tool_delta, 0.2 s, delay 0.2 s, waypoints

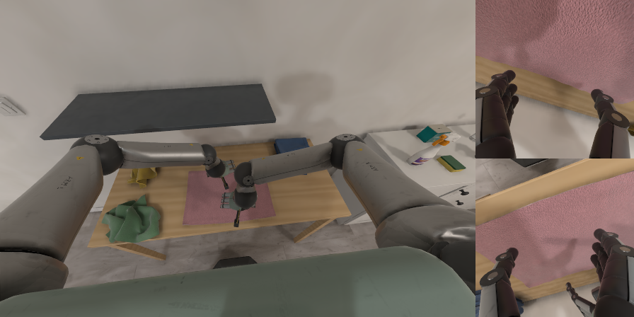R 1 694 279, -10 96 28, -99 -13 10, 120, tips 0 -70 145, 23 68 147, 0 68 147, -23 68 146. L -86 703 463, 0 86 51, -94 17 -29, 120, tips 0 70 145, 23 -68 147, 0 -69 147, -23 -69 147. Base. Head -6 52. Camera 766, 0 79 61, 100 0 0

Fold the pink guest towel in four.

R524524505504494478499t500500500i500499500m500499500r500500500 L506477502497494525499t500500500i500500500m500501500r500501500 B499500500 E500499
